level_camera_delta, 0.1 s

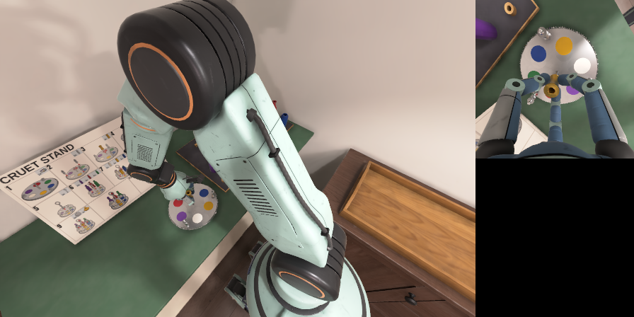R -178 616 314, 20 97 14, -37 20 -91, 15, tips 0 -17 147, 12 7 146, -12 9 145. Base. Camera 1504, 0 78 62, 100 0 0

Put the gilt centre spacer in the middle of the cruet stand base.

R500523500500500500486t499515493i483489489m515488489
